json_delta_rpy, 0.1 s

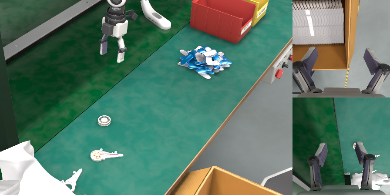R 344 -805 919, 13 -1 -99, 6 100 0, 62. L 563 248 979, 0 0 -100, 0 100 0, 96. Camera 1451 12 1875, -66 -40 -64, -55 83 4

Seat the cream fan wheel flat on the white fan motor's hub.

{"right": {"position": {"x": 21.3, "y": 10.4, "z": -5.9}, "rotation": {"roll": -0.2, "pitch": -2.4, "yaw": -0.9}}, "left": {"position": {"x": 0.4, "y": -0.3, "z": 0.0}}}
